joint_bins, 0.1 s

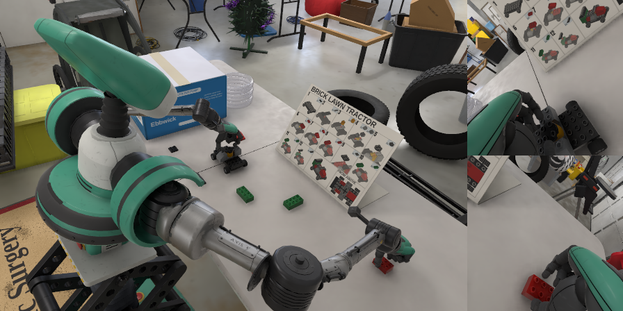R joints 87 77 -90 78 79 -38 15, 599 -522 767, -1 -1 -100, 99 -14 -1, 21, tips 15 21 125, 15 72 126, 6 43 74, -10 40 66, -22 39 60. L joints 61 47 -56 116 37 -78 51, 556 130 807, -1 0 -100, -99 13 1, 21, tips 17 -22 108, 16 -72 109, 6 -43 74, -10 -40 66, -21 -39 60. Torso joints 172. Base. Camera -144 -707 1629, 52 60 -62, 76 -65 1

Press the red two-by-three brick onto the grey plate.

127 127 128 127 128 129 128 40 128 129 128 128 126 128 128 128 128 128 128 128 128 128 128 130 128 130 129 130 125 127 44 128 128 128 128 128 128 128 128 128 128 128 128 128 128 128 128 128 128 128
